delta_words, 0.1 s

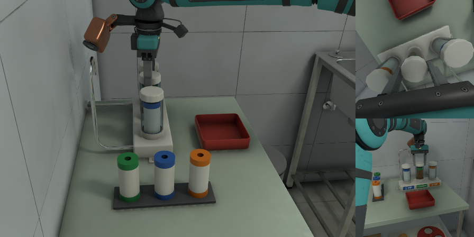R -66 372 866, 0 100 0, -4 0 -100, 59. Camera 536, 1 50 87, 100 -3 0

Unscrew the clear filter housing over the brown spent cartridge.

R right 1 up 3 near 1 tipaway 0 close 10
